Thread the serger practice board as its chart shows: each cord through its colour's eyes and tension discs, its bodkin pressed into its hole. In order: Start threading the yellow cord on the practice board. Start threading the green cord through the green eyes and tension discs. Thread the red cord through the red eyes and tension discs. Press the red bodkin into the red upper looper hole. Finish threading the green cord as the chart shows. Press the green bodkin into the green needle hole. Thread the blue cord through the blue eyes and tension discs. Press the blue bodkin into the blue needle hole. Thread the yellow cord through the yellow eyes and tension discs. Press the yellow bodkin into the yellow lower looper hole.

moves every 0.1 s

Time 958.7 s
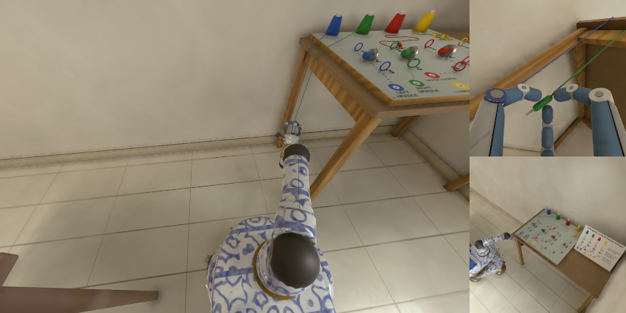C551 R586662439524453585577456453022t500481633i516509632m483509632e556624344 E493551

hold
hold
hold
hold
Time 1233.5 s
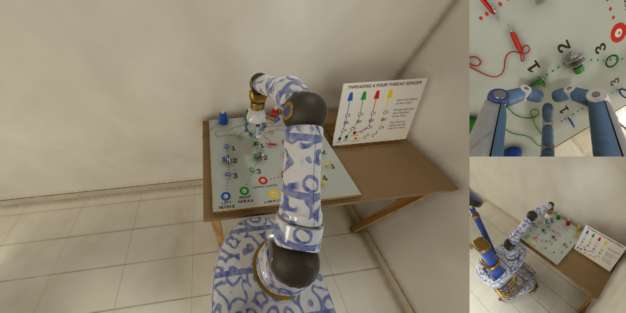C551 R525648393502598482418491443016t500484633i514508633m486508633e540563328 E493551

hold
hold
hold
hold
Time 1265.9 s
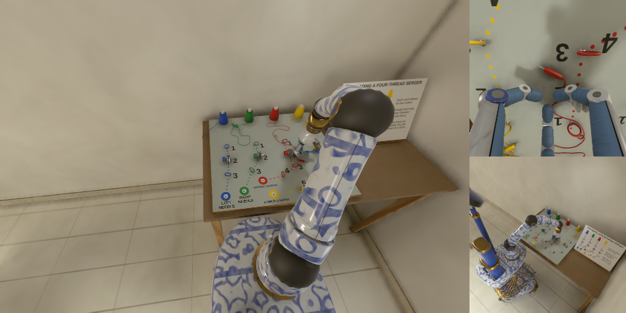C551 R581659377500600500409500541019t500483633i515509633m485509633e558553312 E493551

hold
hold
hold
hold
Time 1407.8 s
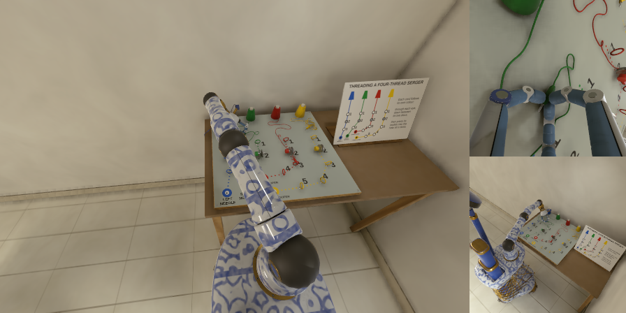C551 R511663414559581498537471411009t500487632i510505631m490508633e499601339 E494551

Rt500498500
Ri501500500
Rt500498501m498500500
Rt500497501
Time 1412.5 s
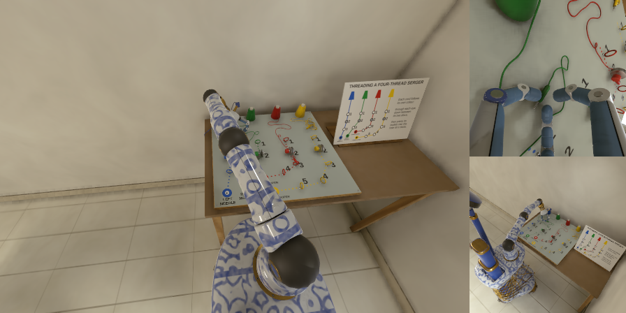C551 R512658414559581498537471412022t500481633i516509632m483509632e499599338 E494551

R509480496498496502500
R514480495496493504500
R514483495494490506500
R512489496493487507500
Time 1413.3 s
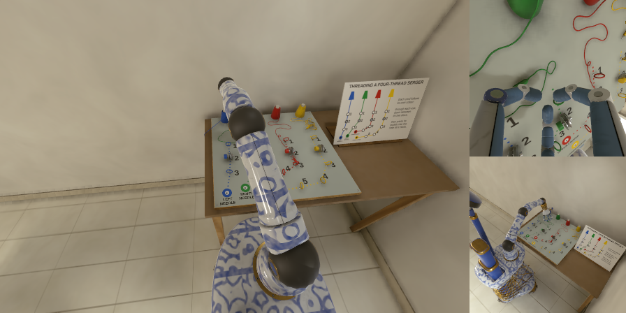C551 R521649410542591501570468436021t500481632i516509632m484509632e507576332 E494551

R508496498495484508500
R508497497495484508500
R508497497496484508500
R508497498496484508500
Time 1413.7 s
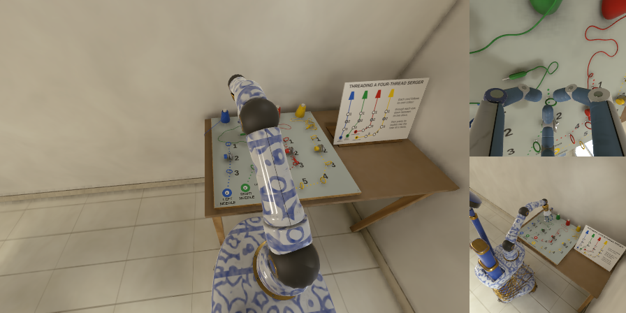C551 R524648409531595504587474458021t500481632i516509632m484509632e514568329 E494551

R508497498496484508500
R507497498497484508500
R507497497498484508500
R507498497498484507500
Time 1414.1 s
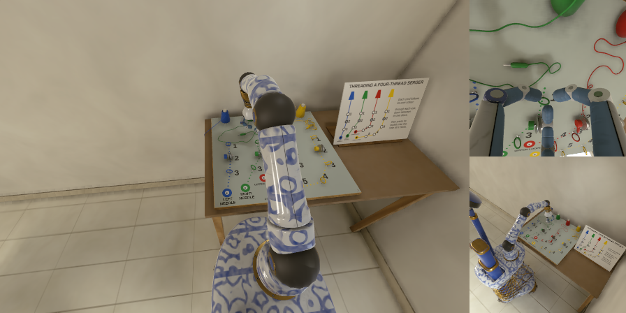C551 R526647408518598505597483482021t500481632i516509632m484509632e522563327 E494551

R507498498499483507500
R507499498499483507500
R507498498500484507500
R507499498500485507500
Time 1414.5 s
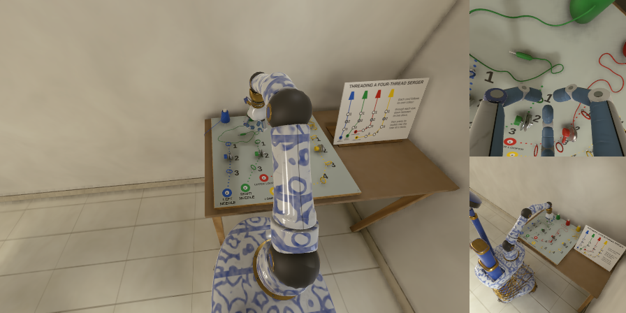C551 R529647407507599508599493507021t500481632i516509632m484509632e529560325 E494551

R504499499500490505500
hold
hold
hold
hold
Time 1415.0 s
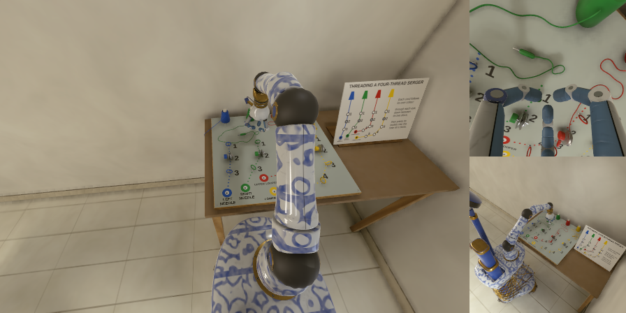C551 R529647407503600508599496513021t500481632i516509632m484509632e532559325 E494551

R498501502500507498500
R496502504500514495500
R495503505501516494500
R495503505502516494500
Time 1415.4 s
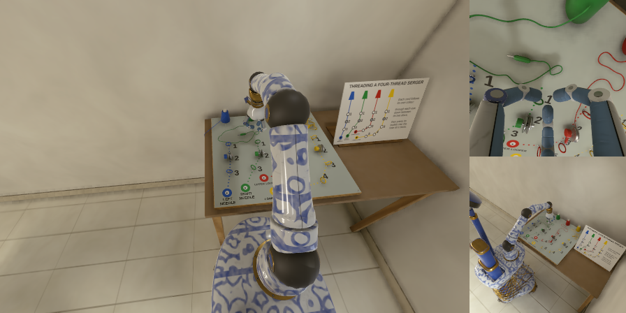C551 R528647409510599508599490497021t500481632i516509632m484509632e528561326 E494551

R495503505502517494500
R495503505502517494500
R495504505502516495500
R494503505503515495500
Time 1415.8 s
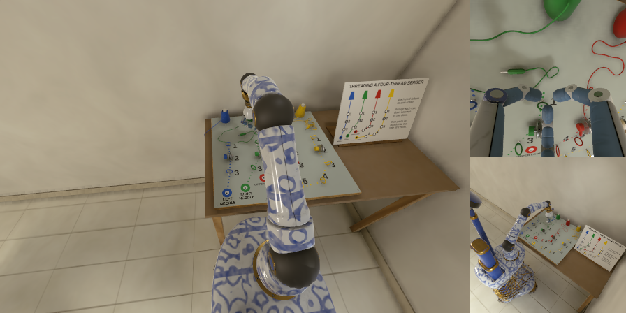C551 R527649411520598506594483472021t500481632i516509632m484509632e521566329 E494551

R494503506504515494500
R495504505504516494500
R496505505504516494500
R495505505504515494500
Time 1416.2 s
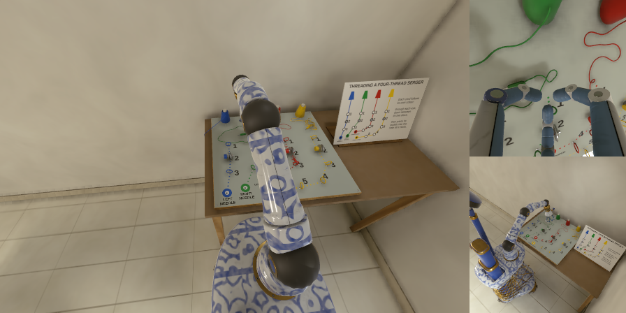C551 R525650413530595506583477449021t500481632i516509632m484509632e515571331 E494551

R495505505505515494500
R495505506506515494500
R495506505506515494500
R495507505506515494500
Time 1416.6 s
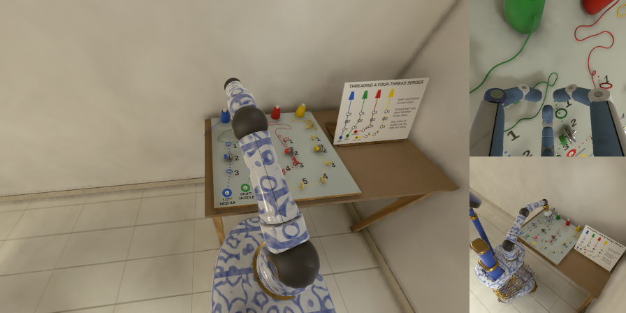C551 R523653416540592506567476429021t500481632i516509632m484509632e509578334 E494551

R496509505505513495500
R496511504505511495500
R498507502
R499502501501502499500
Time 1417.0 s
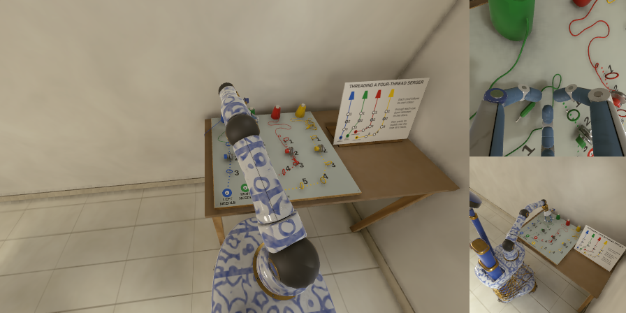C551 R522656417547588505553477418021t500481632i516509632m484509632e505585336 E494551

R500500500
hold
hold
R496502498500493500500e500489495
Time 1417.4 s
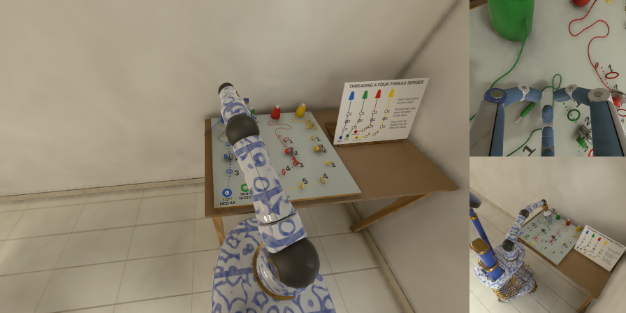C551 R521656418547588505552477418021t500481632i516509632m484509632e505585336 E494551

R492505496500487500500
R490507495500489500500
R490510496500494500500
R493511497
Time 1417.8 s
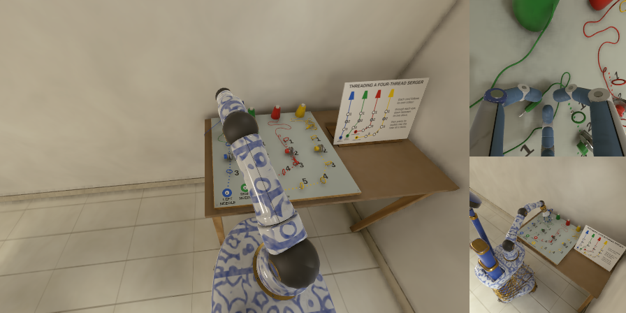C551 R518660416546588511564476427021t500481632i516509632m484509632e503580333 E494551

R495510498
R498509499
R499506500
R500503500
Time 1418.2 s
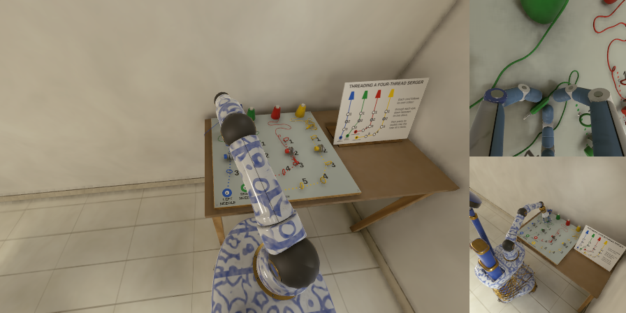C551 R516663416546588511564476427021t500482632i516509632m484510632e502582333 E494551

hold
Rt500499501
Rm499499501
hold
Rt500499502m498499502
hold
R501501500t500498502
R501501500t500502501i498499500m501498501
Rt500505500i496498500m504497500
hold
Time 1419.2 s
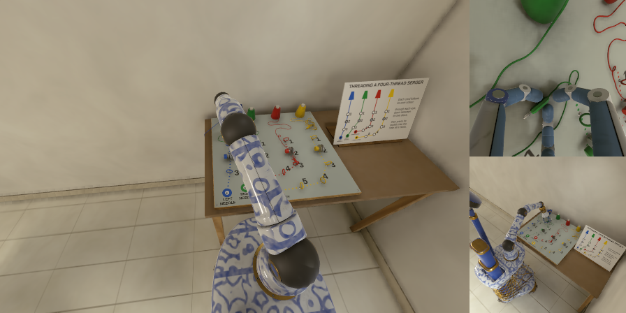C551 R516663416545588511564477427017t500484633i514508632m486509633e502581333 E494551

Rt500502500i498499500m501499500
R500500500t500501499i498499499m502498499
hold
Ri498499499
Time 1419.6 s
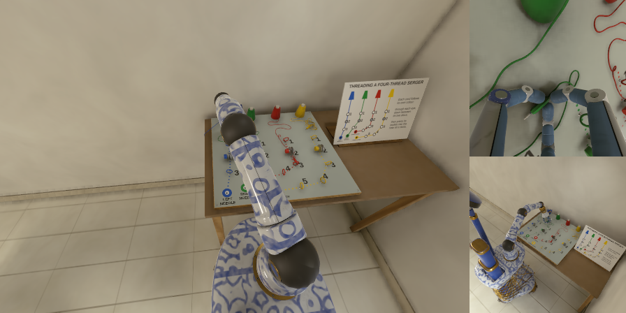C551 R516663416546588511564476427011t500486632i512507632m489507632e502581333 E494551

hold
Rt500501500
hold
hold
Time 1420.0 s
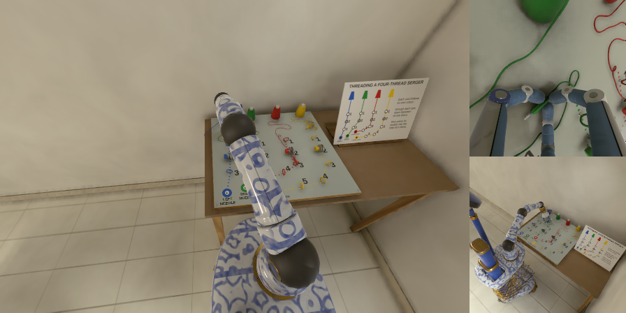C551 R516663416546588511564476427010t500487632i510506631m489507632e502581333 E494551

R500498500
R500496500
R500495500
R500495500
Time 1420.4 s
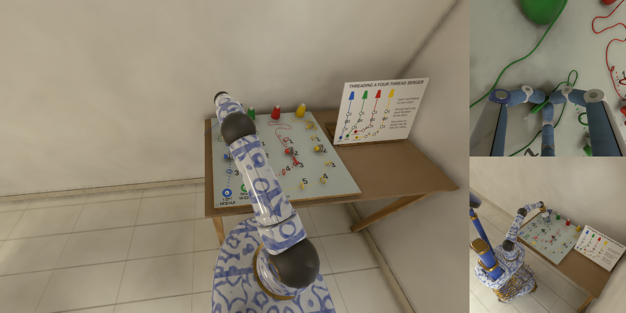C551 R516662416546588511564477427010t500487632i510506631m489507632e502581333 E494551

hold
hold
hold
R503496500499496501500
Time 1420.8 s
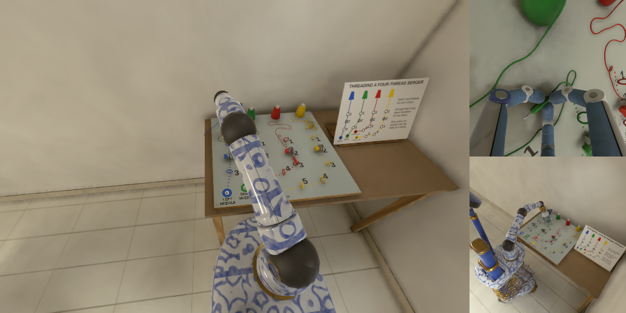C551 R516661416546588511564477427010t500487632i510506631m489507632e502581333 E494551

R505493500498492502500
R505494500496489503500
R505496500495486503500
R506497500495484504500
